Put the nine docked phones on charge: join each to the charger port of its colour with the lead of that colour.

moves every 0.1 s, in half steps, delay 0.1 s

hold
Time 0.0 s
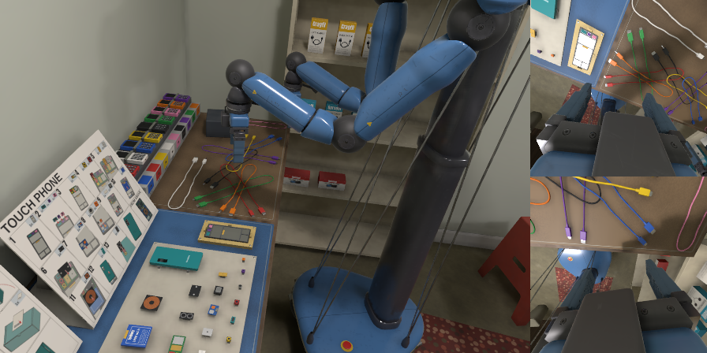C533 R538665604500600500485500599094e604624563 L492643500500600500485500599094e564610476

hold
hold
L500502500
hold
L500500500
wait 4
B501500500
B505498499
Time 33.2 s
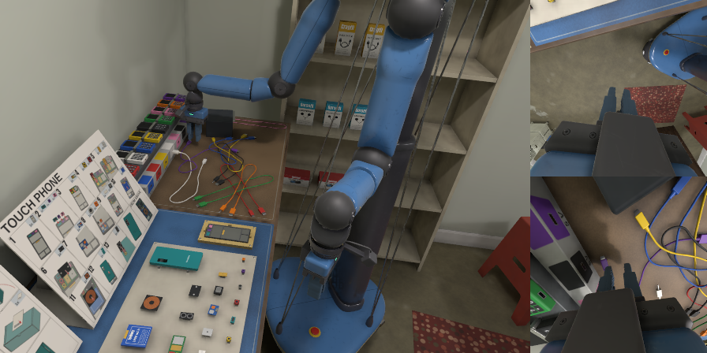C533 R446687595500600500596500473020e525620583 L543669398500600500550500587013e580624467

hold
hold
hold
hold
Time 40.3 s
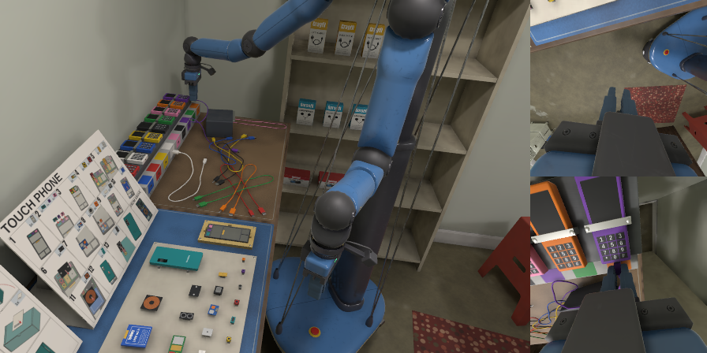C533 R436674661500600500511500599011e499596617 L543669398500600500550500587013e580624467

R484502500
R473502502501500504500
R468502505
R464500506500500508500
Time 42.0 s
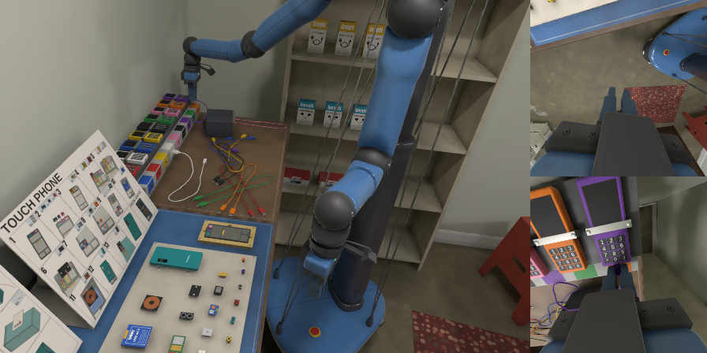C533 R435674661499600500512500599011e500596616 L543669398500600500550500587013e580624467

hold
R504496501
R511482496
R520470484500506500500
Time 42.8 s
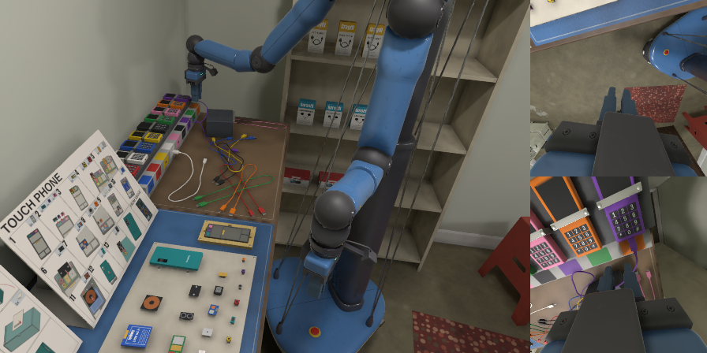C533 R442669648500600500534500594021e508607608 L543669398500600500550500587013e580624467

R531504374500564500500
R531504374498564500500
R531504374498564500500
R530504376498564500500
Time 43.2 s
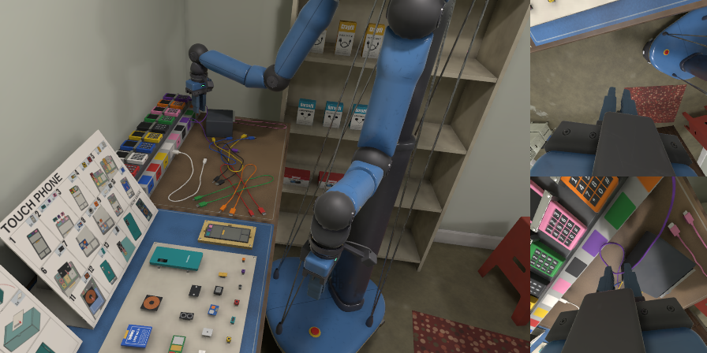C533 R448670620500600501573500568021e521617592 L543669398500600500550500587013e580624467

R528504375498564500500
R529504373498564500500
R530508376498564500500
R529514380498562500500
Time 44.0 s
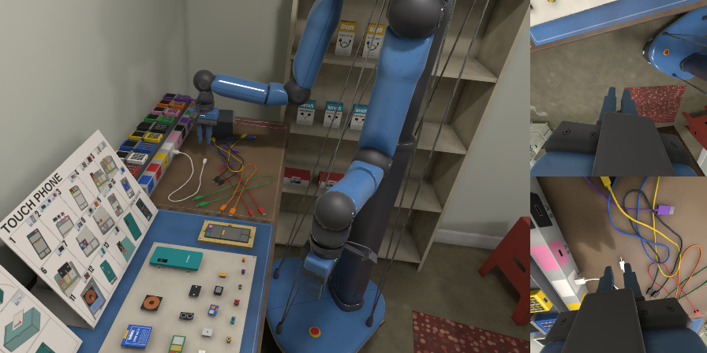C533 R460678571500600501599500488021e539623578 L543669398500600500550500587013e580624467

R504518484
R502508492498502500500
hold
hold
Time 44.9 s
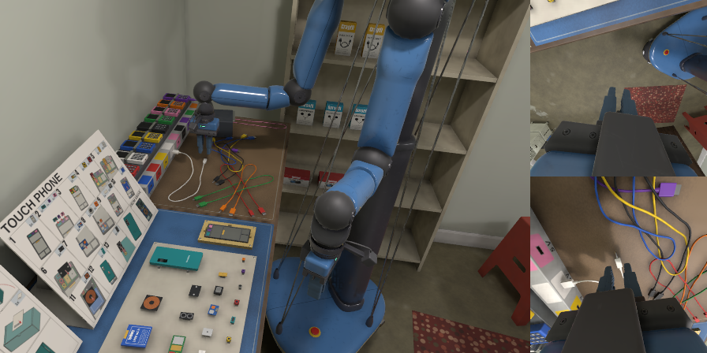C533 R460685566500600500599500488021e539623577 L543669398500600500550500587013e580624467

R500538490500490502500
R501522496500496500479
R500510500
hold
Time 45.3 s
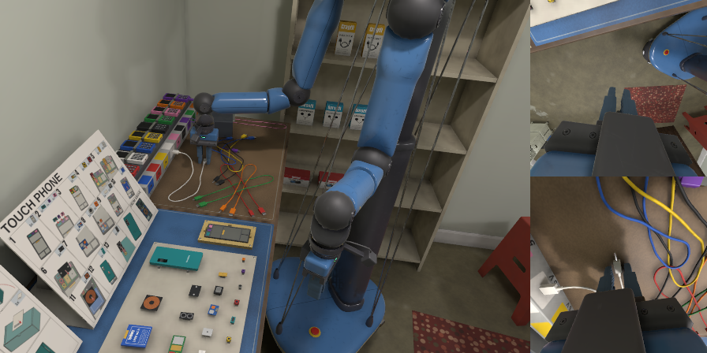C533 R460694564500600500600500496021e538623576 L543669398500600500550500587013e580624467

hold
hold
hold
R500496500
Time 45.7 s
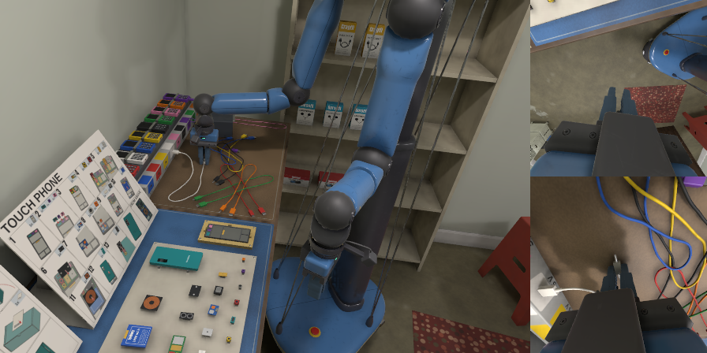C533 R460694564500600500600500496010e538623576 L543669398500600500550500587013e580624467

R500478498
R497458495500494500500
R486440480500476500500
R471428465500456500500
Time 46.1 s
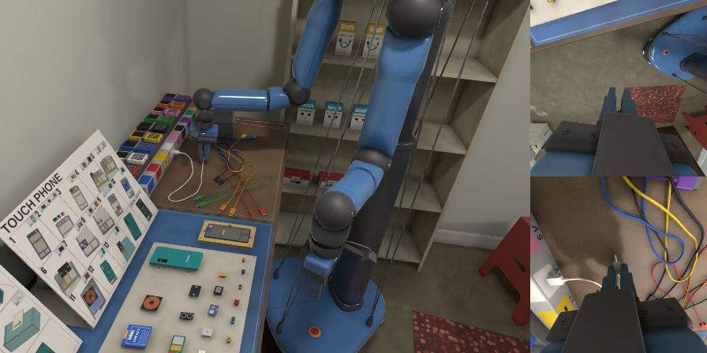C533 R460688563500600500600500501010e539623576 L543669398500600500550500587013e580624467

R459422448500436500500
R449428435500420498500
R443456426500410498500
R440486423500406500500
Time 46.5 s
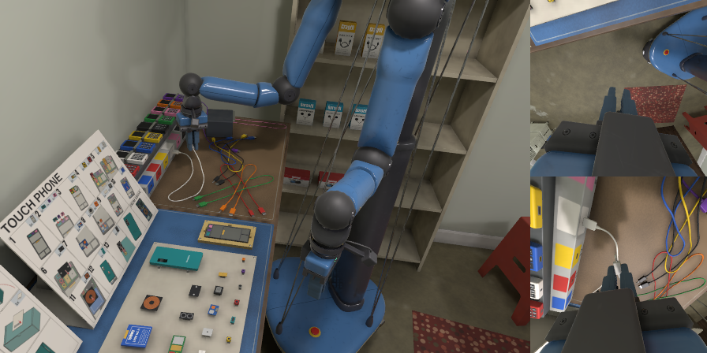C533 R450672550500600501586500552010e529621572 L543669398500600500550500587013e580624467

R440500423498406500500
R443502427498408500500
R444504440500422502500
R449508456500442502500
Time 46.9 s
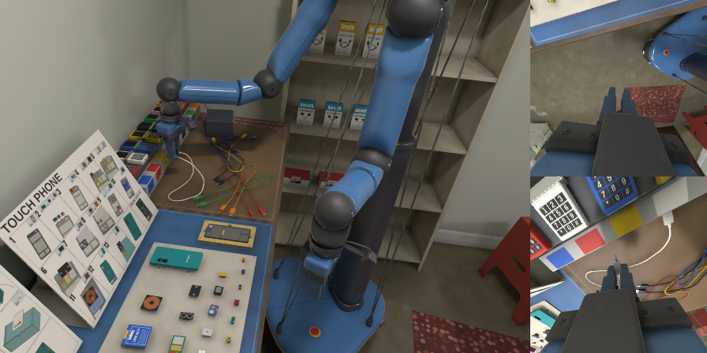C533 R436672534500600500532499595010e513613563 L543669398500600500550500587013e580624467

R456510478498468502500
R464510494498488500500
R479506501500498500500
R491502502
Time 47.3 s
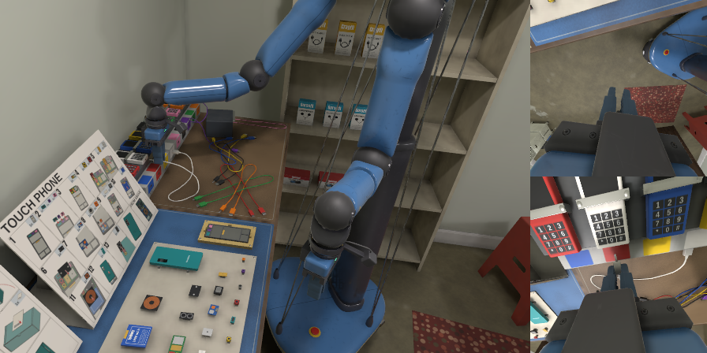C533 R427674529501600500511500599010e502605558 L543669398500600500550500587013e580624467

R498502502
hold
R500498500
hold
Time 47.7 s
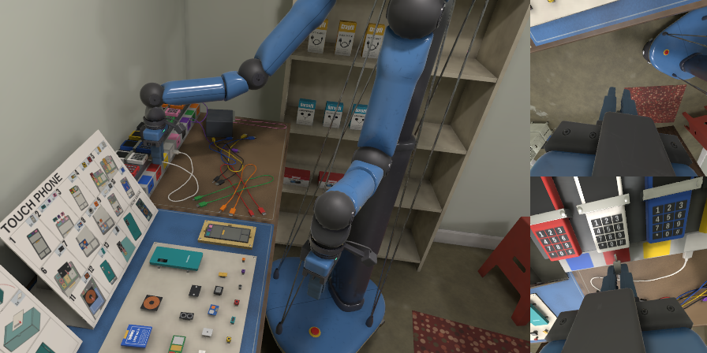C533 R427675530500600500511500599010e500604558 L543669398500600500550500587013e580624467

hold
R494500501
R489500502
R487498503
R487498503
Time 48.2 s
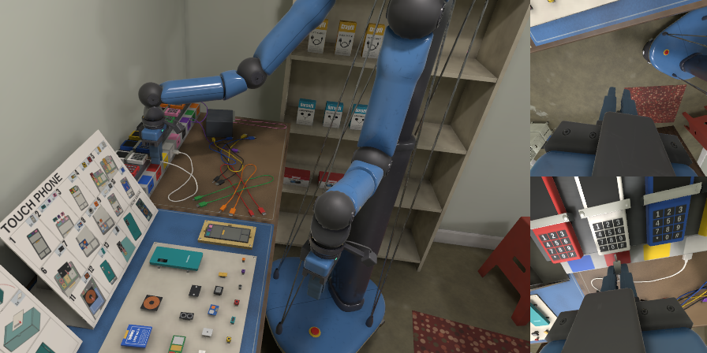C533 R425675530500600500511500599010e499603558 L543669398500600500550500587013e580624467

R481498502
R475498502
R475498502499500504500
R474498504
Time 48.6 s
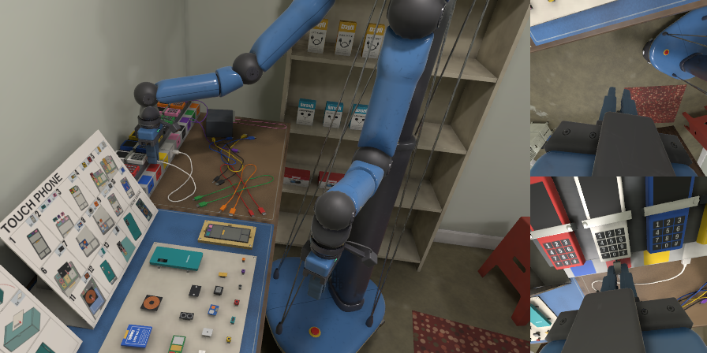C533 R422675530501600500511500599010e495599557 L543669398500600500550500587013e580624467

R470498504501500506500
R469500503
R475498502501502506500
R477498503
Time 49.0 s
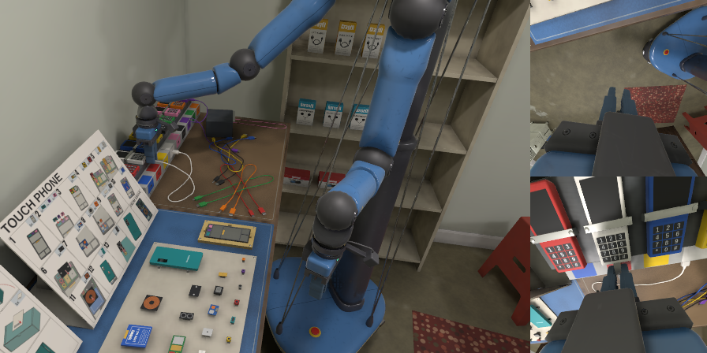C533 R421675530501600500511500599010e492596557 L544669398500600500550500587013e580624467

R483498502
R492498500499500504500
R498498502500500502500
R500498500
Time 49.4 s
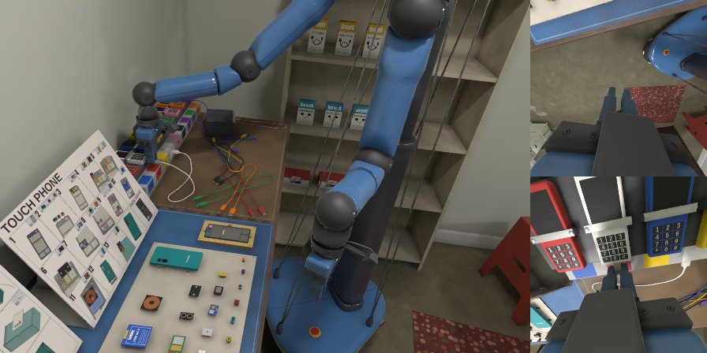C533 R421675530500600500511500599010e494598557 L543669398500600500550500587013e580624467

hold
hold
R502498500
hold
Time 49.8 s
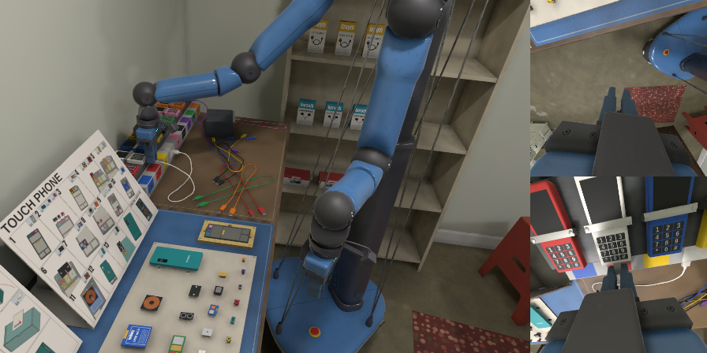C533 R421675530500600500511500599010e495599557 L543669398500600500550500587013e580624467

R504498501
hold
hold
R504498501500500500510
hold
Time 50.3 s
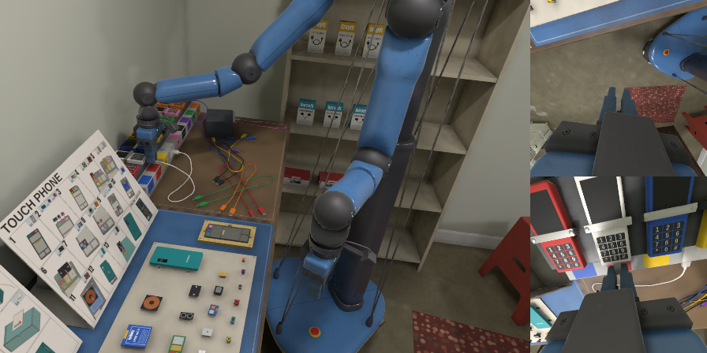C533 R421675530500600500511500599010e495599557 L543669398500600500550500587013e580624467

hold
hold
R506492499
R514478501500502500500
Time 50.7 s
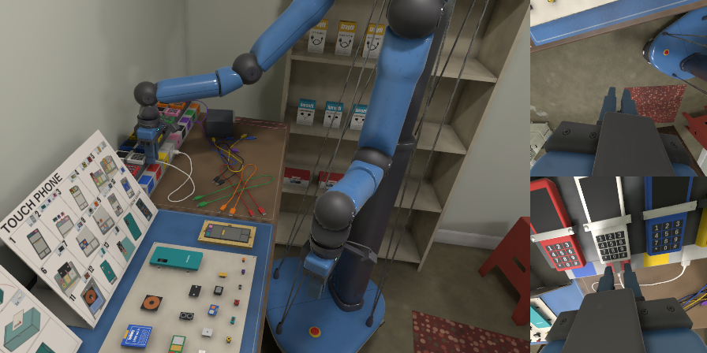C533 R422675530500600500511500599020e496600557 L543669398500600500550500587013e580624467

R526474520500510500500
R539482552500524498500
R547492580500536498500
R550498597500544500500
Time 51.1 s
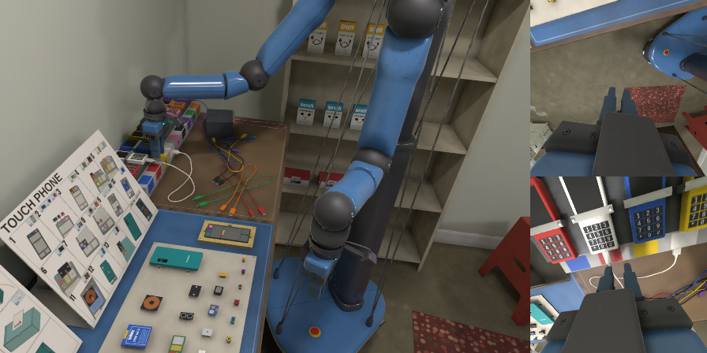C533 R427670536500600500520500598020e503607561 L543670398500600500550500587013e580624467

R552502606500546500500
R551504608500548500500
R552504606500548498500
R552502604500548498500
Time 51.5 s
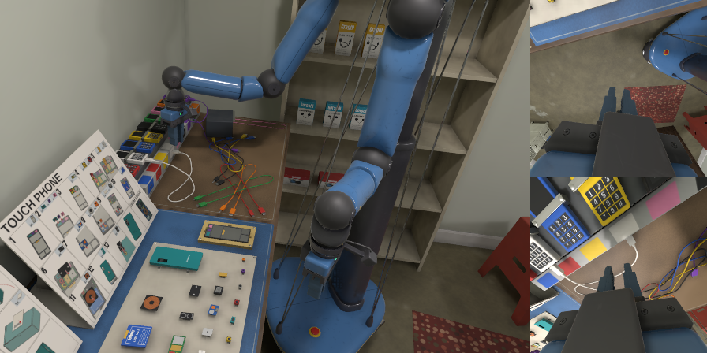C533 R438670558499600499553501585020e517617572 L543669398500600500550500587013e580624467

R550502606502548500500
R552502606502548500500
R552502606500548498500
R552502606500548498500
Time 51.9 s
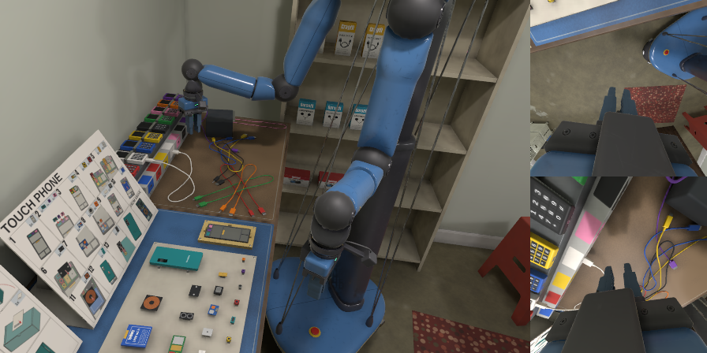C533 R450670582499600500580501560020e530621580 L543669398500600500550500587013e580624467

R549508601500544498500
R545520592502540500500
R534534569502532500500
R518546539502518498500
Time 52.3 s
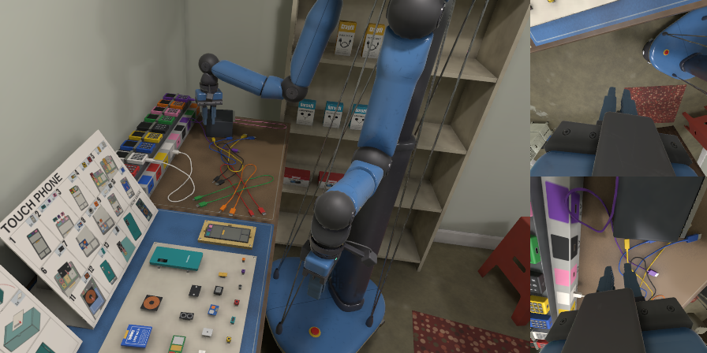C533 R461673604499600499596501529020e538623583 L543669398500600500550500587013e580624467

R507542516
R501524504500502500500
R500510500
R498504500
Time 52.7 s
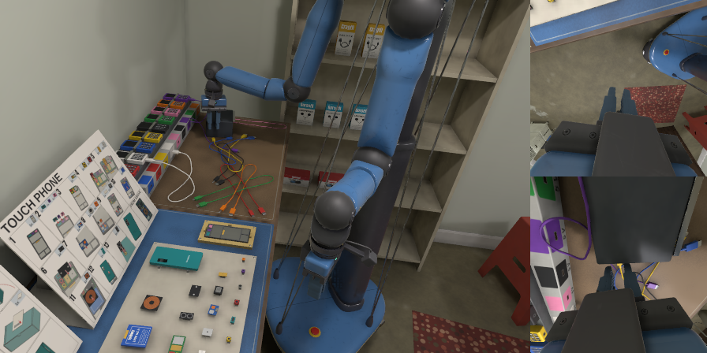C533 R464681609500600500598500521020e539623584 L543669398500600500550500587013e580624467

R500502500
hold
R500500500
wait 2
R501516494500498500500
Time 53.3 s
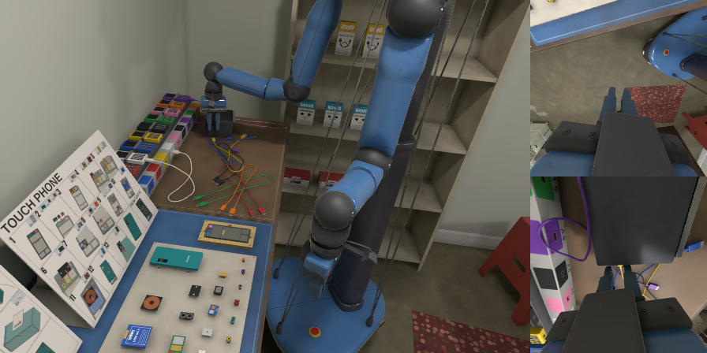C533 R463682609500600500598500521020e539623584 L543669398500600500550500587013e580624467

R505534489500496500500
R505544487500496500500
R504546491500496500500
R503536495
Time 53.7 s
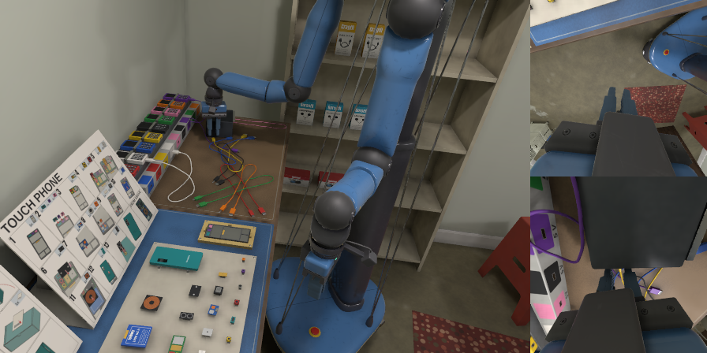C533 R464688607500600500597500523020e540623583 L543669398500600500550500587013e580624467

R502520498
R500508500
R500502500
hold
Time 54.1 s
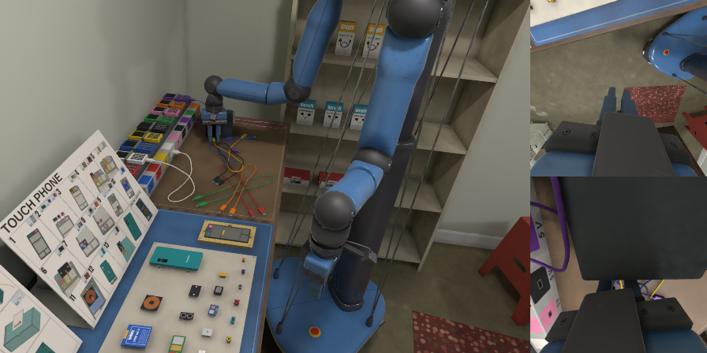C533 R464694607500600500597500524020e540623583 L543669398500600500550500587013e580624467

R500500500500500500479
hold
hold
hold
hold
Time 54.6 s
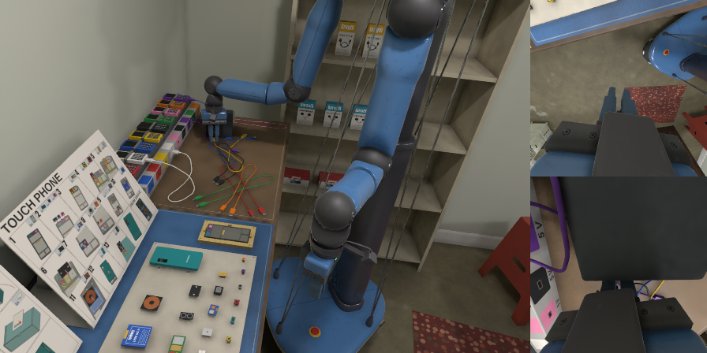C533 R464694607500600500597500524011e540623583 L543669398500600500550500587013e580624467

hold
R500478498
R497454493500494500500
R484434478500480500500
R470422458500464500500
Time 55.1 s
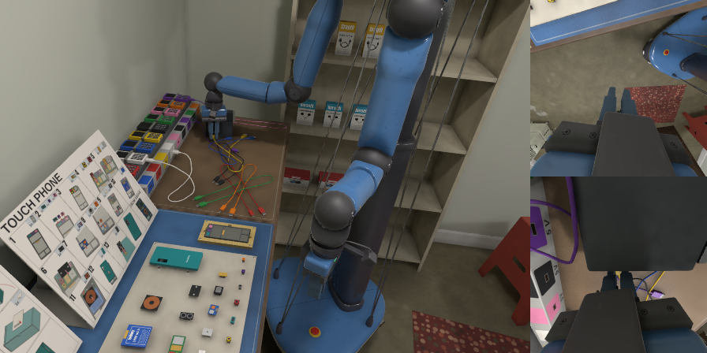C533 R464689606500600500597500526010e540623583 L543669398500600500550500587013e580624467

R458424439502448500500
R447438426502436500500
R440464419503430503500
R437490416503426505500
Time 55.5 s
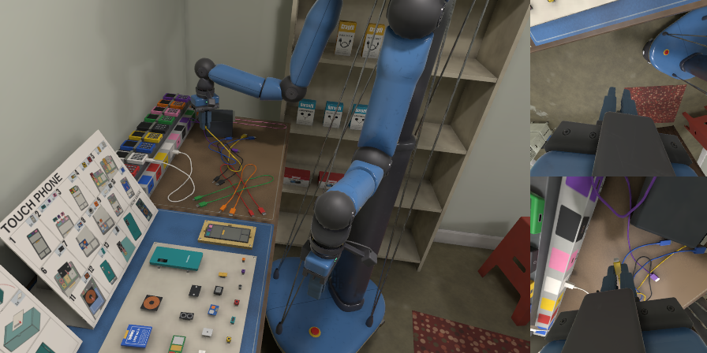C533 R455673594499600501580500560010e534622582 L543669398500600500550500587013e580624467

R437502414503424505500
R437502416503428507500
R438504429501438506500
R443508446501450506500
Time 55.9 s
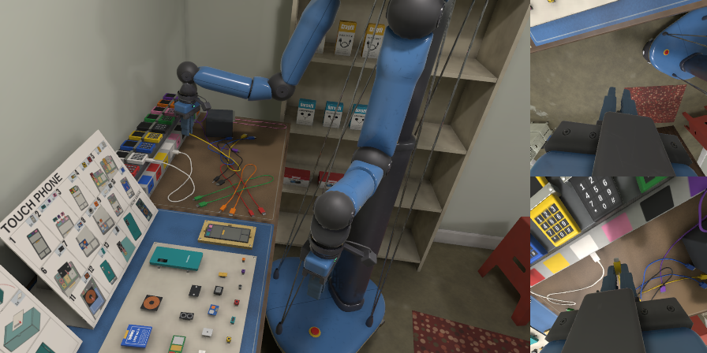C533 R441672575494600503535499594010e524619577 L543669398500600500550500587013e580624467

R451510470499472504500
R463510492500490502500
R479506501
R491504502
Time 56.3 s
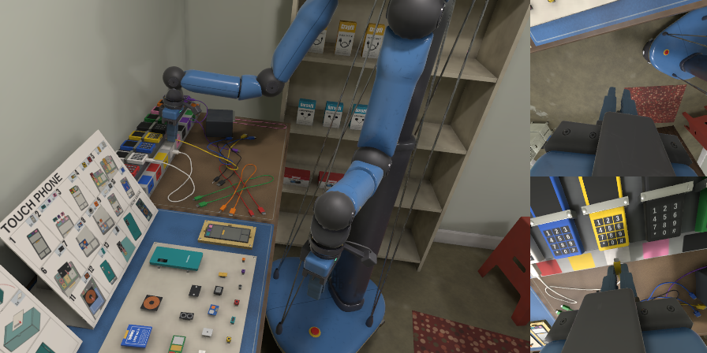C533 R430674567491600501511500599010e514615575 L543669398500600500550500587013e580624467

R498500502
hold
hold
hold
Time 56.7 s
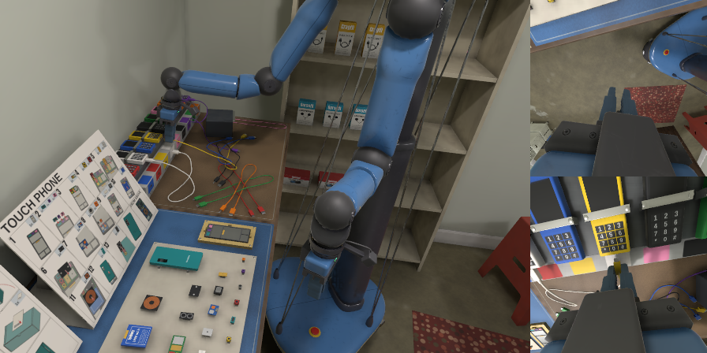C533 R429674567491600501511500599010e513615575 L543669398500600500550500587013e580624467

R493500503
R487500503
R487498501
R489498502
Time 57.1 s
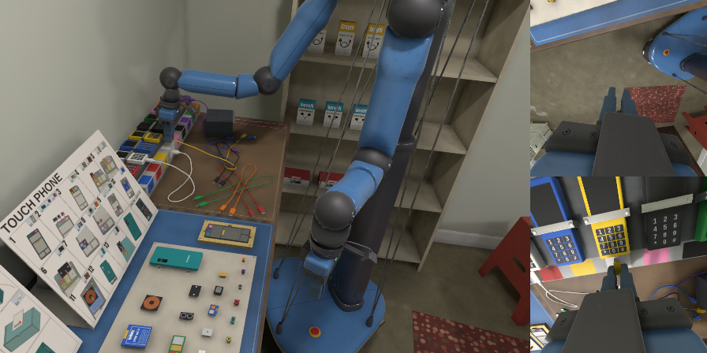C533 R427674567491600501511500599010e512614575 L543669398500600500550500587013e580624467

R489500502
R485500501
R479500501
R472500504501500504500
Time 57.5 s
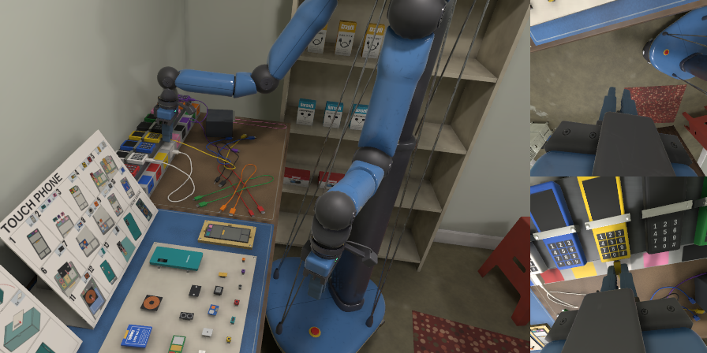C533 R426674568492600501511500599010e510613575 L543669398500600500550500587013e580624467

R470500504501500506500
R469500503500500508500
R468500505
R470500504
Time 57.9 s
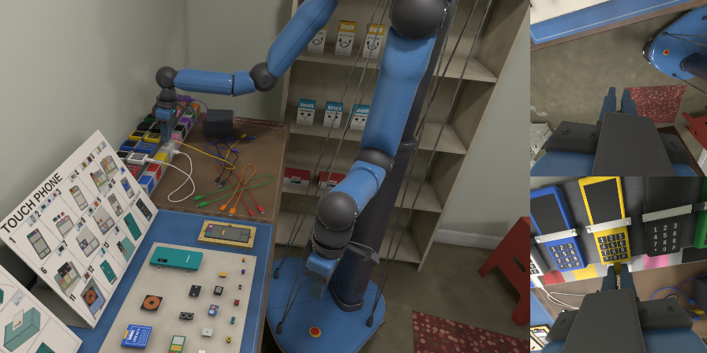C533 R425674568492600501511500599010e508612575 L544669398500600500550500587013e580624467

R481500502501500506500
R492500500500500502500
R498500500
R500500500
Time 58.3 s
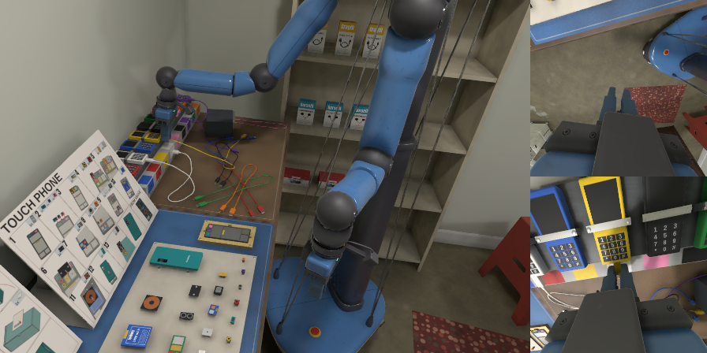C533 R425674568492600501511500599010e509612575 L543669398500600500550500587013e580624467

R500500500
hold
hold
hold
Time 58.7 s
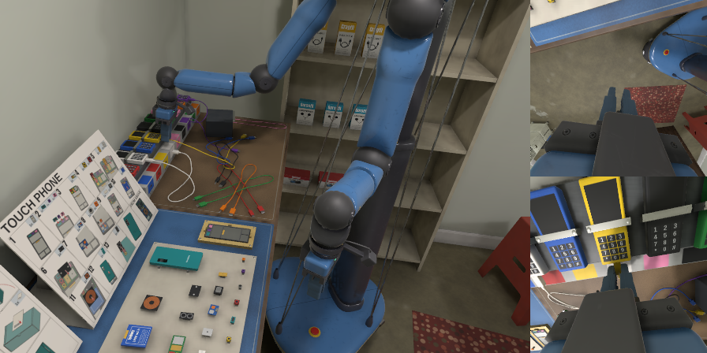C533 R425674568491600501511500599010e510613575 L543669398500600500550500587013e580624467

R502498500
R504498499
hold
hold
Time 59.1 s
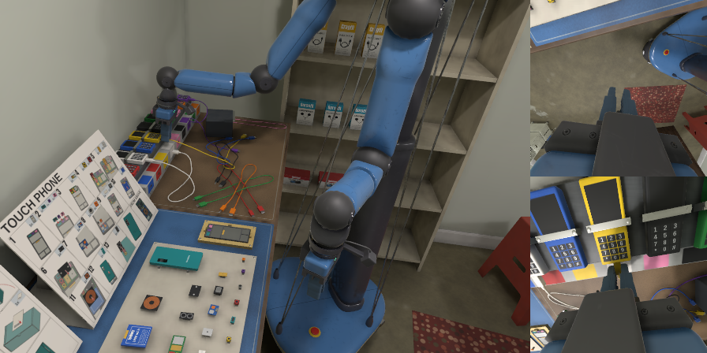C533 R425674568491600501511500599010e510613575 L543669398500600500550500587013e580624467

hold
R506498499500500500510
hold
hold
hold
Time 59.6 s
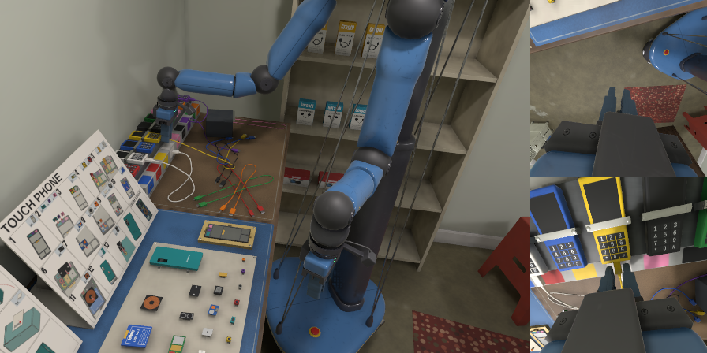C533 R426674568491600501511500599021e511613575 L543669398500600500550500587013e580624467

R506490499
R515476497500498498500
R532474487500486498500
R550484468500464498500
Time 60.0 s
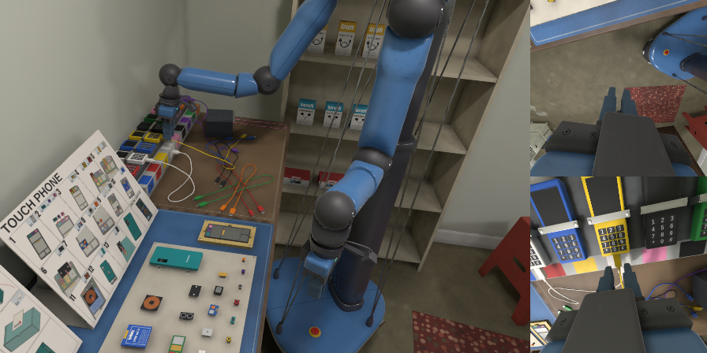C533 R428671567491600501509500600020e512614575 L543669398500600500550500587013e580624467

R570496452501444496500
R586500437501428494500
R596504431502418492500
R598504430502416492500
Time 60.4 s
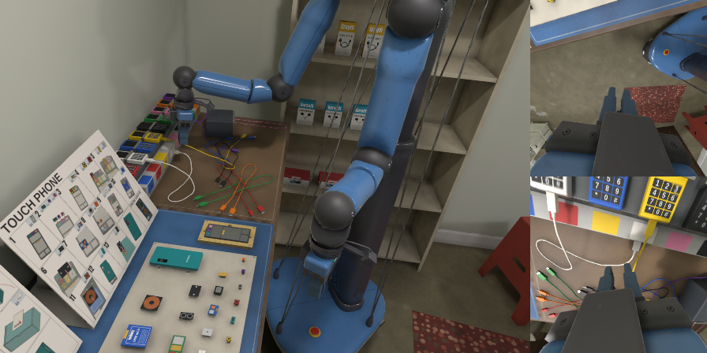C533 R445670555495600499463499593020e524619573 L543669398500600500550500587013e580624467

R596510431503416495500
R591518434503418495500
R578530444503430497500
R561542456500446498500
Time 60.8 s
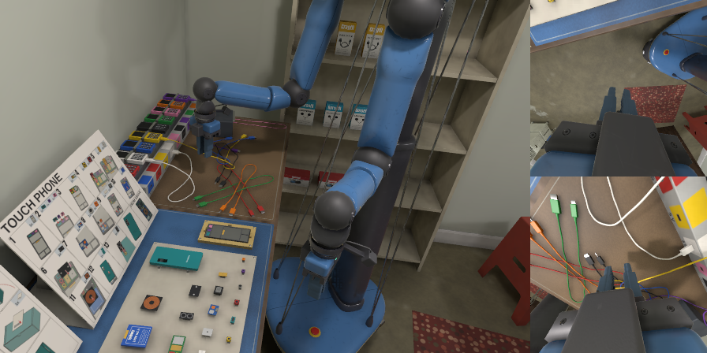C533 R465673540499600500415500553020e537623572 L543669398500600500550500587013e580624467

R542542470500462498500
R524530483500478500500
R512518491498490500500
R507510495498496500500
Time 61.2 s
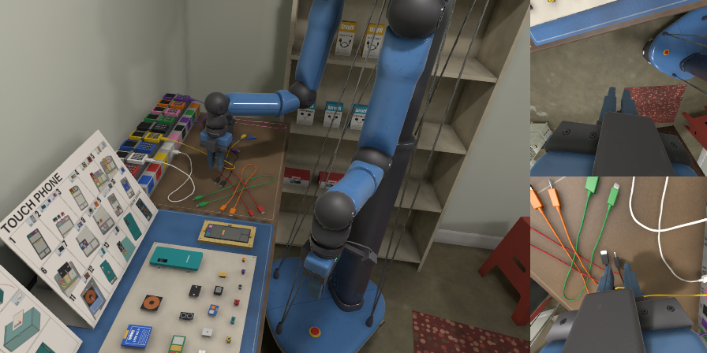C533 R474681535500600501405500530020e544624573 L543669398500600500550500587013e580624467

hold
R500500498500500500500
hold
hold
